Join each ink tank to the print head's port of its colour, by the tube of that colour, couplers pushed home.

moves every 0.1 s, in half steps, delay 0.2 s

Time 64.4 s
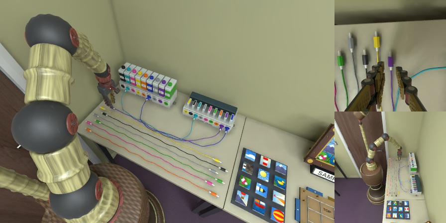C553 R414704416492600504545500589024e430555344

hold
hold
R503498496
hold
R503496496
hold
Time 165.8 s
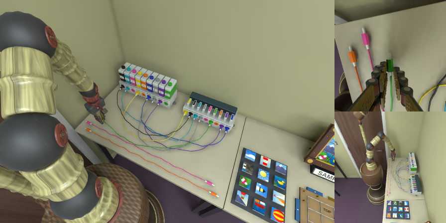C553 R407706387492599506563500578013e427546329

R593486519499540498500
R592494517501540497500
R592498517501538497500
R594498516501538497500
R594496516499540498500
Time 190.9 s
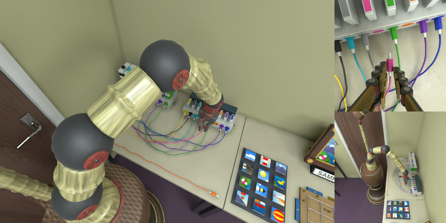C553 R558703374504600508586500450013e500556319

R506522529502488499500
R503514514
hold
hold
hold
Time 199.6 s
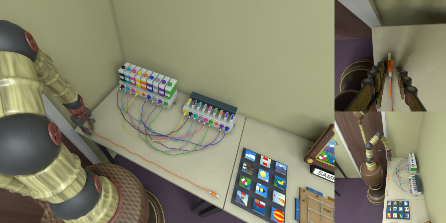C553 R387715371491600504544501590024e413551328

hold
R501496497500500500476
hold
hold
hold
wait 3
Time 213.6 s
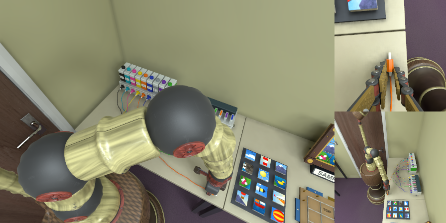C553 R557711292509599495458500409013e504550283

R509454552501464502500
R511466560503462501500
R512478566502462499500
R513488568500462500500
R513492568500462500500
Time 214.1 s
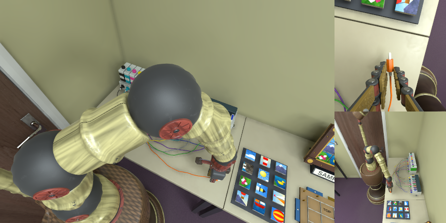C553 R560702306510600499487500401013e499545288

R513494568503462501500
R510496567503462501500
R513494568502462499500
R513496568502462499500
R514494570502462499500
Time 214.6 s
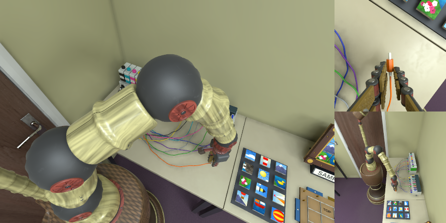C553 R564701326509600502526500403013e501548296

R511496569502462499500
R511494569502462499500
R513494568502462499500
R513494568500462500500
R513496568500462500500
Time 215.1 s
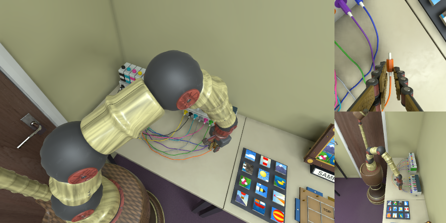C553 R568701343508600505555500416013e504552305

R513496568503462501500
R513498568503462501500
R513500568502462499500
R513508563502462499500
R513518556502464499500
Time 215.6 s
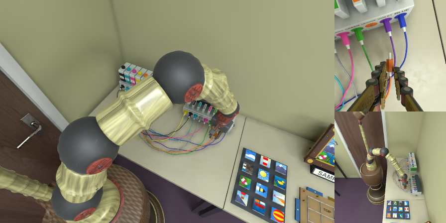C553 R572702363505600507583500444013e507558314

R511524544502474499500
R508522529502488499500
R503516514
hold
hold
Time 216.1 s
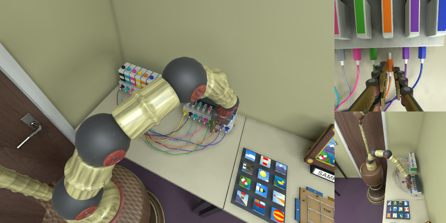C553 R575708372503600509590501457013e511566320

hold
hold
R499496503
R502494508
R503494510
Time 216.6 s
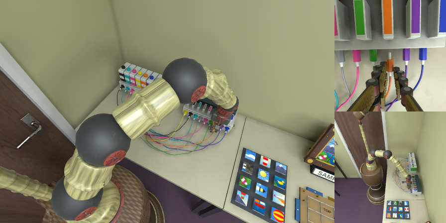C553 R575708373504600509590500457013e511566320

R504494512
R505494513
R506496515
R508494520503498496500
R513492529504498495500
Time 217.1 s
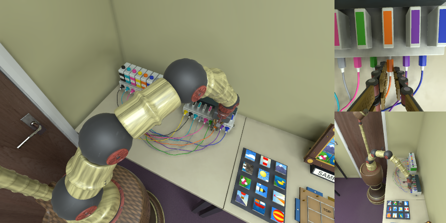C553 R576707376503600508590501457013e512568322

R516488535507500496500
R519486540511500494500
R518486538
R518486538
R513488525508500494500
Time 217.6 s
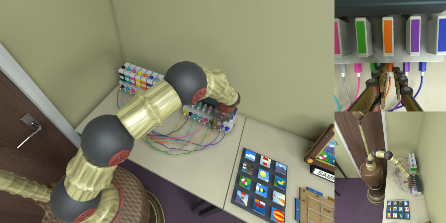C553 R577708378503600509591501458013e513571324

R506492511504500495500
R501494502503500496500
R496496497502500499500
R495496496
hold
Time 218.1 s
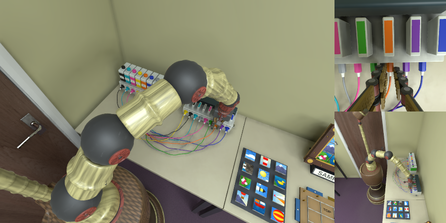C553 R577708378504600508591500458013e512569323

hold
R495496498500500500511
hold
hold
hold
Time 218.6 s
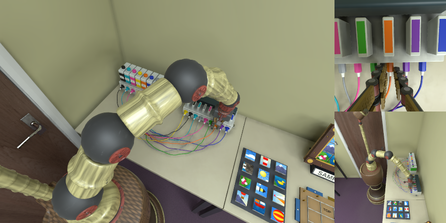C553 R577708378504600508591500458013e512569323

hold
hold
R497484495
R493464486
R487440475
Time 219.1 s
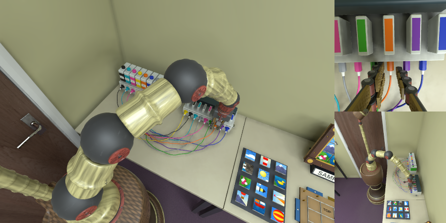C553 R577707377503600508591500458024e511568322

R480426465
R475418457
R472416447
R471416441
R470418437
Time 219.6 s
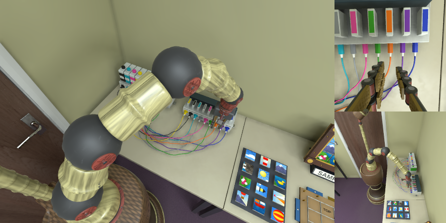C553 R572689367504600509591500458024e503553313

R468422438
R468424438
R472434447
R478448457
R484466474
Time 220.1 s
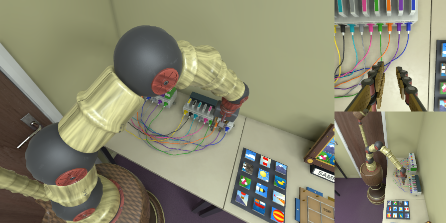C553 R564668350504600509591500458024e490538299

R493484490
R496496497
hold
hold
hold
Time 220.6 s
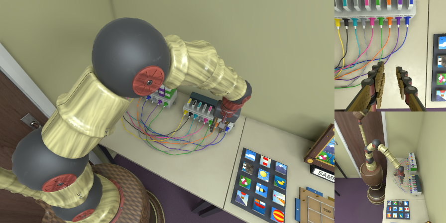C553 R563665348503600508591500458024e488535297

R496494497
R496494497
hold
hold
hold
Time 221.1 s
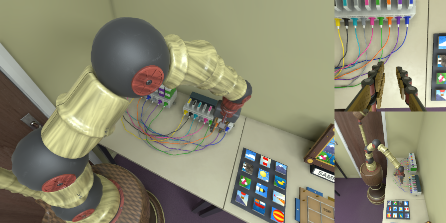C553 R563665348503600508591500458024e487535297

hold
hold
hold
hold
hold
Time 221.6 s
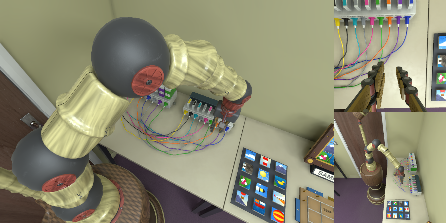C553 R563665348503600508591500458024e487535297

hold
hold
hold
hold
hold
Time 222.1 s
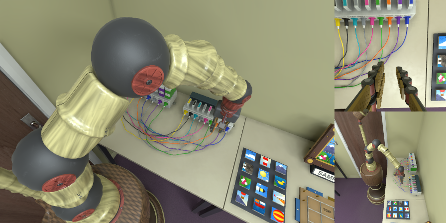C553 R563665348503600508591500458024e487535297

done
